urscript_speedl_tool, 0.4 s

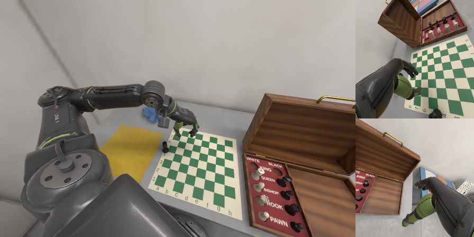R 551 187 -10, 0 100 0, 60 0 80, 96, tips 15 -12 123, 21 106 124, 4 106 125, -13 107 122, -28 104 102. L 32 388 318, 0 100 1, -98 0 -18, 36, tips 15 -21 125, 24 -72 126, 6 -72 125, -10 -40 66, -21 -40 59. Base. Head 37 43. Camera 537, 0 68 73, 100 0 0

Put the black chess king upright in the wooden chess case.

speedl(in_tool([0.001, -0.002, -0.001, 0.00, 0.00, 0.00]), a=5) # right
rq_move(0) # right
set_thumb([0.000, 0.000, 0.000]) # right
set_index([0.000, 0.000, 0.000]) # right
set_middle([0.000, 0.000, 0.000]) # right
set_ring([0.000, 0.000, 0.000]) # right
set_little([0.000, 0.000, 0.000]) # right
speedl(in_tool([-0.059, 0.183, 0.035, 0.01, 0.00, 0.06]), a=5) # left
rq_move(159) # left
set_thumb([0.000, 0.000, 0.000]) # left
set_index([0.000, 0.000, 0.000]) # left
set_middle([0.000, 0.000, 0.000]) # left
set_ring([0.000, 0.000, 0.000]) # left
set_little([0.000, 0.000, 0.000]) # left
set_base([0.000, 0.000, 0.000])
set_head([0.00, 0.00])
